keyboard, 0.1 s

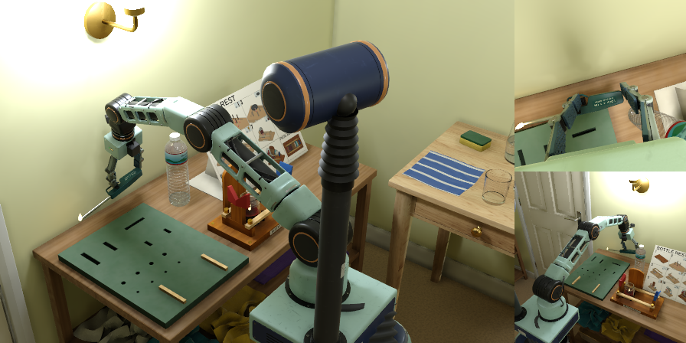R -398 1063 1679, -12 94 33, 63 -18 75, 88. Base. Camera 1964, 0 53 85, 100 0 0

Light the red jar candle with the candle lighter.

> a3 f22 k2 j2 x8
